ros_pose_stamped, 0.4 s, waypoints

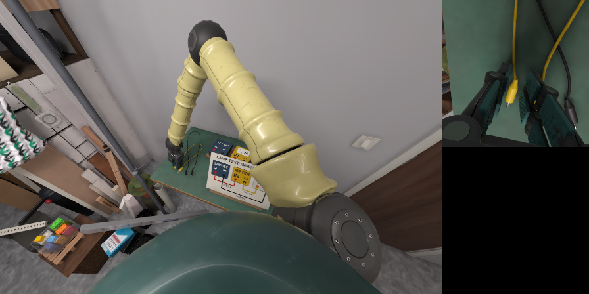R 728 -113 27, 19 7 -98, -90 -38 -20, 24. Base. Head -34 49. Camera 116 -44 816, 55 -37 -75, -55 -83 0
pose: {position: {x: 0.7278, y: -0.1131, z: 0.0266}, orientation: {x: -0.828, y: 0.552, z: -0.059, w: 0.080}}
gripper: {position: 0.0239}
base: {forward: 0.0000, left: 0.0000, turn_left: 0.000}
head: {pan: -0.586, tilt: 0.850}

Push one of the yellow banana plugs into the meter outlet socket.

pose: {position: {x: 0.7295, y: -0.1124, z: 0.0173}, orientation: {x: -0.828, y: 0.551, z: -0.060, w: 0.083}}
gripper: {position: 0.0237}
head: {pan: -0.584, tilt: 0.850}
